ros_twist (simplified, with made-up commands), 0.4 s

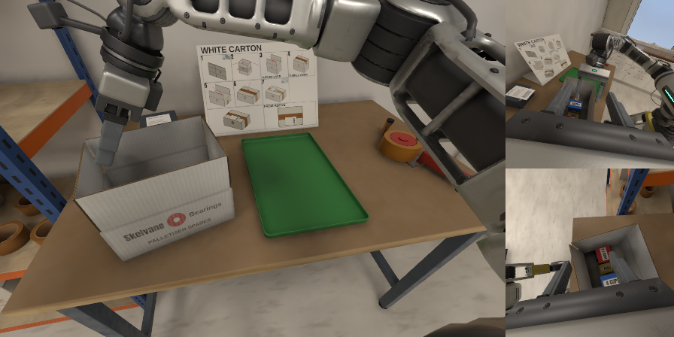R 448 88 244, -2 54 -84, 100 5 1, 69. L 445 210 393, 12 -94 -31, -99 -13 -1, 63. Base. Head -20 41. Camera 118 -29 428, 71 -25 -66, -34 -94 0

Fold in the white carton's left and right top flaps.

right_twist: {linear: {x: -0.001, y: 0.003, z: 0.001}, angular: {x: 0.00, y: 0.00, z: 0.00}}
right_gripper: {position: 0.069}
left_twist: {linear: {x: 0.000, y: 0.000, z: 0.000}, angular: {x: 0.00, y: 0.00, z: 0.00}}
left_gripper: {position: 0.063}
cmd_vel: {linear: {x: -0.052, y: 0.003}, angular: {z: -0.085}}
head: {pan: 0.00, tilt: 0.00}
